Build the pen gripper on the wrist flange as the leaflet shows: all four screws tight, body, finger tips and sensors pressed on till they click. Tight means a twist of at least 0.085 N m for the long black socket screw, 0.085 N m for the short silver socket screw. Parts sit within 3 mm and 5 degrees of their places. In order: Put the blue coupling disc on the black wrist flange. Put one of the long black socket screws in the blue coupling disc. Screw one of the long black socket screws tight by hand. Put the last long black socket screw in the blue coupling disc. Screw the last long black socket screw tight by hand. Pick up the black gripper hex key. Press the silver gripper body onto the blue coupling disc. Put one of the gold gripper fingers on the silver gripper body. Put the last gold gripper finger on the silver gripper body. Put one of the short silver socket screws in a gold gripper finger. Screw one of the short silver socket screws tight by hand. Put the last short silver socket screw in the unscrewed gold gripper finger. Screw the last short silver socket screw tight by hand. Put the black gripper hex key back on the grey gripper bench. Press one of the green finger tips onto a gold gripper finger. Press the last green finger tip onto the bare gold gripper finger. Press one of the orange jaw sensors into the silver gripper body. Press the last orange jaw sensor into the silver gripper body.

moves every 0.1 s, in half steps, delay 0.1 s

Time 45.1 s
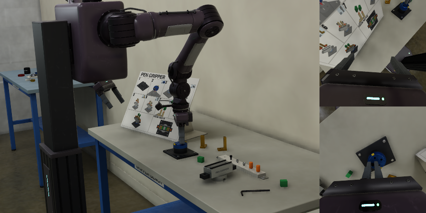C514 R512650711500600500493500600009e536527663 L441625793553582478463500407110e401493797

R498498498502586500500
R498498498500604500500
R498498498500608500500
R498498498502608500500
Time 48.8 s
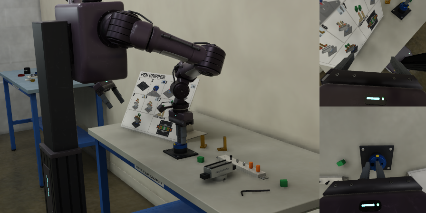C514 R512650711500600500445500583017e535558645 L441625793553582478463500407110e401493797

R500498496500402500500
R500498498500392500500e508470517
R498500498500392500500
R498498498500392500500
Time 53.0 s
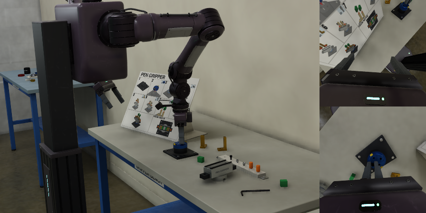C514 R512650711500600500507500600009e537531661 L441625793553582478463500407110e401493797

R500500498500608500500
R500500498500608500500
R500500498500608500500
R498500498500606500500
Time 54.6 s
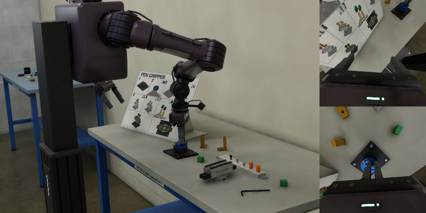C514 R512650711501600500477500403009e537555646 L442625793553582478463500407110e401493797

R498500498500608500500e500500502
R498500498500606500500e500500502
R498500498500606500500e500500502
R498500498500608500500e500502500
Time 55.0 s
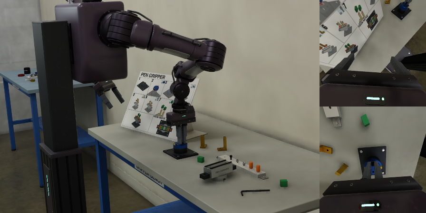C514 R512650711500600499408500461009e537555646 L442625793553582478463500407110e401493797

R498500498500608500500e500500500
R498500498502608500500
R498500498502608500500
R498500498500608500500e493522493
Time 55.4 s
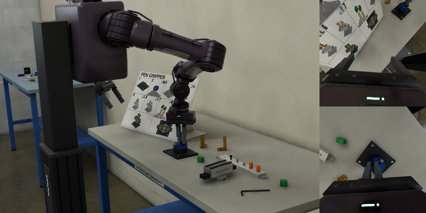C514 R512650711500600500409500541009e536556645 L442625793553582478463500407110e401493797

R498500498500584500500
R500500498500538500500
hold
hold
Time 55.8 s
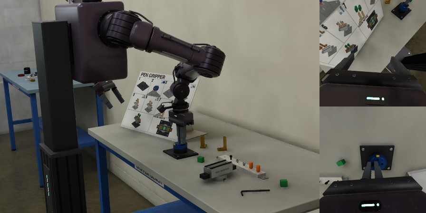C514 R512650711500600500447500585009e535560644 L441625793553582478463500407110e401493797

hold
hold
R498500498500500500515
R498500498500500500508
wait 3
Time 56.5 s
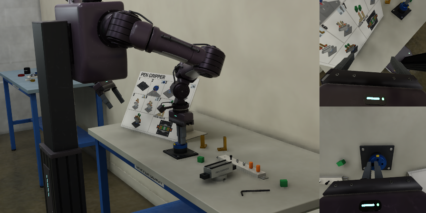C514 R512650711500600499447500585009e535560644 L442625793553582478463500407110e401493797

hold
R500498498502476500500
R500498498502432500500e509474511
R500496498500402500500e514454524
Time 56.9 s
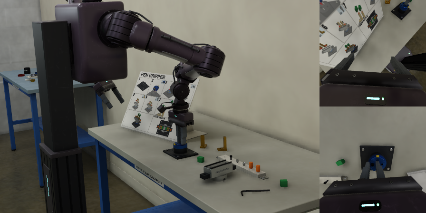C514 R512650711500600500441500580017e535559644 L441625793553582478463500407110e401493797

R500496498500394500500
R498498498500392500500e508466519
R498498496500392500500
R500496496500392500500
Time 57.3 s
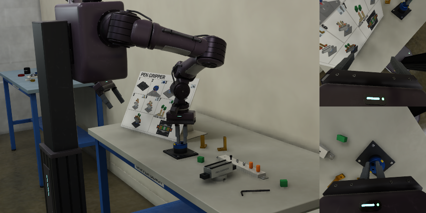C514 R512650711500600500401500515017e538551648 L441625793553582478463500407110e401493797

R500496498500392500500
R498498498500392500500
R498498498500392500500
R500498498502392500500
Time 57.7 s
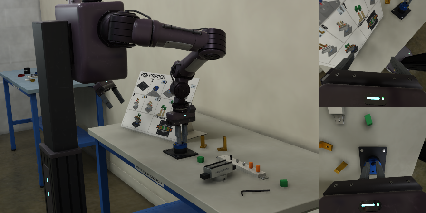C514 R512649711500600499422500437017e538545651 L442625793553582478463500407110e401493797

R500498498500392500500
R498500498500392500500e497466526
R498498498500394500500
R500498498502394500500
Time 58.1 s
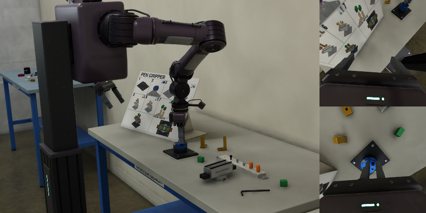C514 R512649711500600499494499400017e538538655 L442625793553582478463500407110e401493797

R500498498502392500500
R500498496500392500500e497492510
R498500496500392500500e500502500
R498500498500392500500e500504500
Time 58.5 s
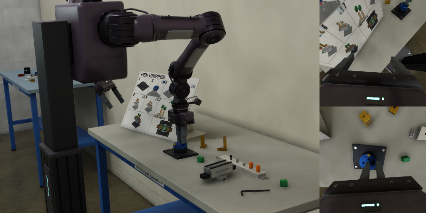C514 R512649711500600500569500428017e538533659 L441625793553582478463500407110e401493797

R500498498500392500500e500502500
R500498498500392500500e500494502
R500498498500394500500e500500500
R498500498500418500500
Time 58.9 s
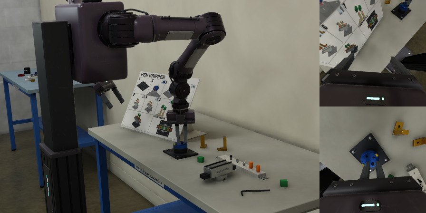C514 R512649711500600500600500492017e538533659 L442625793553582478463500407110e401493797

R498500498500460500500
hold
hold
R500500496500502500483
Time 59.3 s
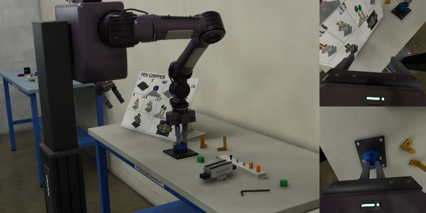C514 R512649711500600500592500540017e538532659 L441625793553582478463500407110e401493797

hold
R498498498
hold
hold
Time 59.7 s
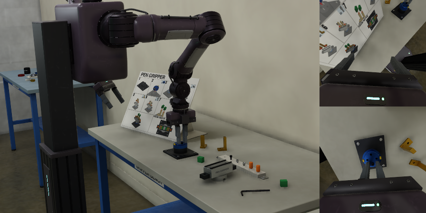C514 R512649711500600500592500539016e538533659 L442625793553582478463500407110e401493797

hold
R498500498502524500500
R498500498502568500500
R498498498500598500500
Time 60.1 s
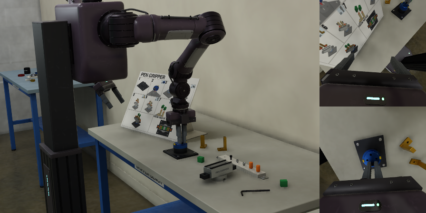C514 R512649711500600500595500532009e538533658 L442625793553582478463500407110e401493797

R498500496500606500500
R498500496500606500500
R498500496500606500500
R498500498500608500500e499526486
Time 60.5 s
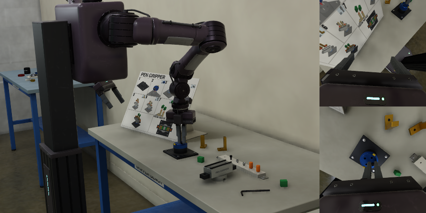C514 R512649711501600500594499465008e539541653 L442625793553582478463500407110e401493797

R498500498500608500500
R498500498500608500500
R498500498502608500500
R498500498502606500500
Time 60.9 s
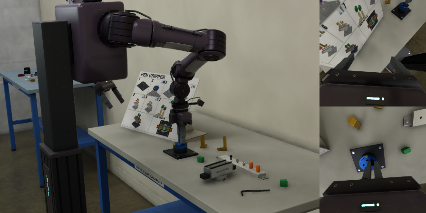C514 R512649711500600499528499404008e538547650 L441625793553582478463500407110e401493797

R498500498500606500500
R498500498500608500500e493524493
R498500498500608500500e496512498
R498498498500608502500e500502500
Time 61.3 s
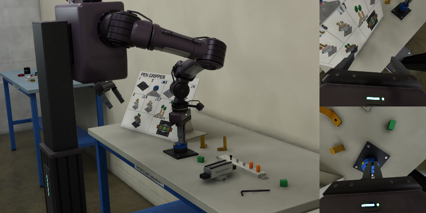C514 R512649711501600500449500414008e537554646 L442625793553582478463500407110e401493797

R500498498500608500500e500500502
R500500496500592500500e500496504
R500500496500562500500
R498500498500542500500
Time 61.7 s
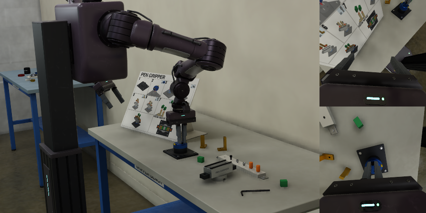C514 R512649711500600500403500474009e537554646 L441625793553582478463500407110e401493797

R498498498500536500500
R498498498500536500500e500502502
R498498498500536500500e503490506
R498498498500536500500e503488506
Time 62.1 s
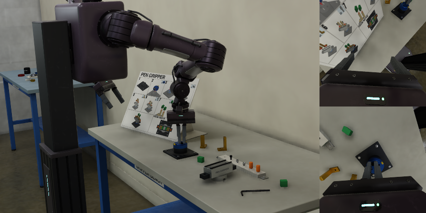C514 R512649711500600499400500505008e536555646 L442625793553582478463500407110e401493797

R498498498500536500500
R498498498502536500500
R498500498502536500500
R498500498500536500500
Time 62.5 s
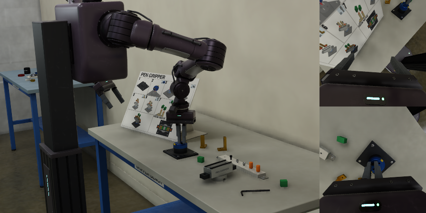C514 R512649711500600500405500532009e537555646 L442625793553582478463500407110e401493797

R498500498500536500500e500500504
R498498498500536500500e503488506
R498498498500536500500e503490506
R498498498500536500500
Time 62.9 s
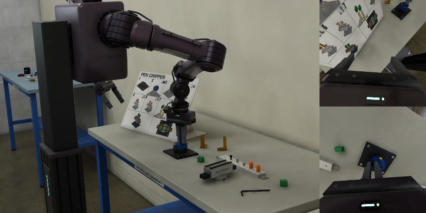C514 R512649711500600500418500557009e537555646 L442625793553582478463500407110e401493797

R498498498500534500500
R498500498502534500500
R500500498502536500500
R500498498500528500500
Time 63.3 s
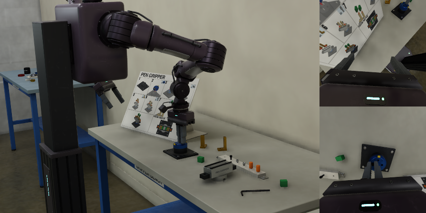C514 R512649711500600500437500577008e536556645 L442625793553582478463500407110e401493797

hold
R500498498500502500500
hold
hold
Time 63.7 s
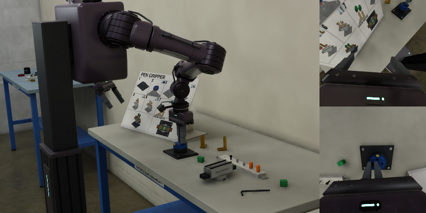C514 R512649711500600500447500585008e536557645 L441625793553582478463500407110e401493797

R498500498500500500514
R498500498500500500509
hold
hold
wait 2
